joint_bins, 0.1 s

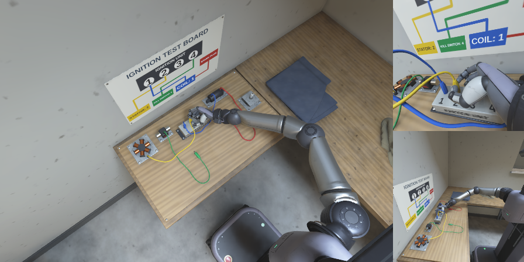R joints 80 40 75 67 13 -9 -36, 679 -82 56, 20 85 -48, 98 -20 5, 3, tips 15 27 91, 16 47 92, 6 38 54, -8 36 48. Torso joints 726. Base. Camera 336 176 1015, 28 -24 -93, -65 -76 1

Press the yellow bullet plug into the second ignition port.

125 127 130 126 128 127 126 0 128 129 127 128 127 128 128 128 128 128 128 128 128 128 128 128
